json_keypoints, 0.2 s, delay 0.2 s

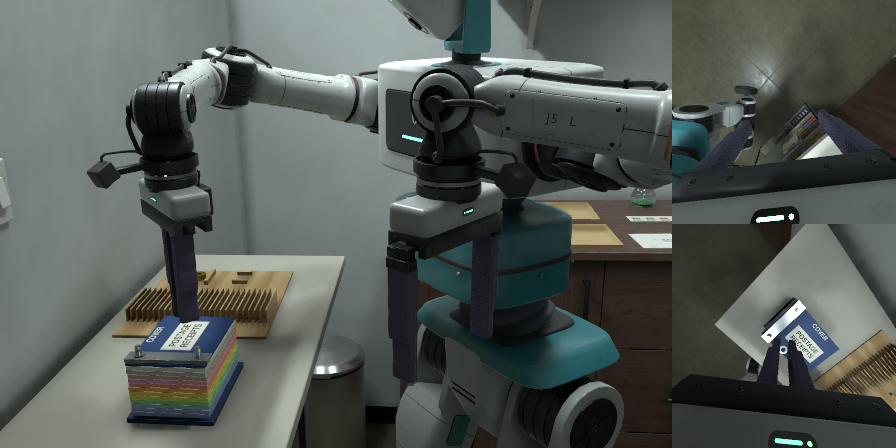R 518 0 144, -1 -1 -100, 6 -100 1, 14. L 321 290 164, 0 0 -100, 96 28 0, 122. Base. Camera 732 829 505, -45 -85 -29, -88 48 -3
{"right": {"points": [518.8, 0.9, 264.1, 517.0, 17.0, 144.0, 519.0, -16.8, 144.2]}, "left": {"points": [320.3, 290.1, 284.0, 388.9, 309.8, 164.1, 252.5, 270.1, 163.8]}, "base": [0.0, 0.0, 0.000]}

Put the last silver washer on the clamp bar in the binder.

{"right": {"points": [524.6, 32.6, 239.3, 523.5, 47.3, 119.3, 525.3, 17.5, 119.3]}, "left": {"points": [320.5, 290.3, 283.9, 389.0, 309.7, 164.0, 252.5, 270.0, 163.8]}, "base": [0.1, -0.1, 0.000]}
